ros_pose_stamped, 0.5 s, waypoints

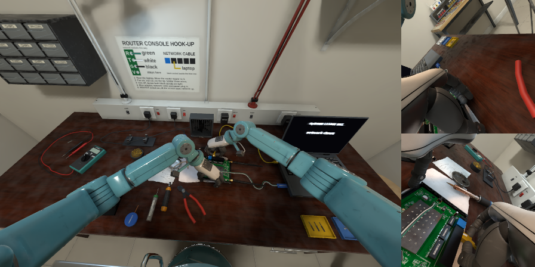R 548 -39 759, -4 1 -100, 23 97 0, 0, tips 16 35 105, 18 57 108, 6 39 65. L 406 -15 766, 0 0 -100, 23 97 0, 47, tips 13 -15 125, 21 -77 126, 5 -78 125. Base. Head 3 47. Camera 163 5 1325, 68 4 -73, 6 -100 0
right_pose: {position: {x: 0.5476, y: -0.0392, z: 0.7585}, orientation: {x: -0.114, y: -0.993, z: -0.003, w: 0.021}}
right_gripper: {position: 0.0000}
right_thumb: {thumb_x: 0.0157, thumb_y: 0.0355, thumb_z: 0.1052}
right_index: {index_x: 0.0184, index_y: 0.0574, index_z: 0.1084}
right_middle: {middle_x: 0.0058, middle_y: 0.0395, middle_z: 0.0654}
left_pose: {position: {x: 0.4057, y: -0.0153, z: 0.7660}, orientation: {x: -0.113, y: -0.994, z: -0.001, w: 0.002}}
left_gripper: {position: 0.0474}
left_thumb: {thumb_x: 0.0132, thumb_y: -0.0152, thumb_z: 0.1253}
left_index: {index_x: 0.0211, index_y: -0.0769, index_z: 0.1255}
left_middle: {middle_x: 0.0046, middle_y: -0.0783, middle_z: 0.1253}
base: {forward: 0.0000, left: 0.0000, turn_left: 0.000}
head: {pan: 0.060, tilt: 0.815}

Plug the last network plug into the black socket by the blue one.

right_pose: {position: {x: 0.5502, y: -0.0387, z: 0.7589}, orientation: {x: -0.114, y: -0.993, z: -0.002, w: 0.019}}
right_thumb: {thumb_x: 0.0198, thumb_y: 0.0501, thumb_z: 0.0974}
right_index: {index_x: 0.0220, index_y: 0.0411, index_z: 0.0972}
right_middle: {middle_x: 0.0057, middle_y: 0.0394, middle_z: 0.0653}
left_pose: {position: {x: 0.4075, y: -0.0155, z: 0.7659}, orientation: {x: -0.113, y: -0.994, z: 0.000, w: 0.000}}
left_gripper: {position: 0.0485}
left_thumb: {thumb_x: 0.0144, thumb_y: -0.0140, thumb_z: 0.1253}
left_index: {index_x: 0.0211, index_y: -0.0771, index_z: 0.1255}
left_middle: {middle_x: 0.0041, middle_y: -0.0777, middle_z: 0.1252}
base: {forward: 0.0000, left: -0.0002, turn_left: 0.000}
head: {pan: 0.058, tilt: 0.815}
